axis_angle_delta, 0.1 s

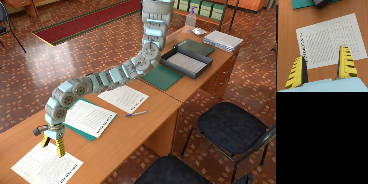R 822 -61 846, 40 9 -91, 21 -98 0, 88. Base. Camera 965 633 1712, -56 -51 -65, -67 75 -1

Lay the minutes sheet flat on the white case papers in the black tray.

position: 0.0 0.0 -1.5; gripper: 8.8
base: 0.0 0.0 0.0
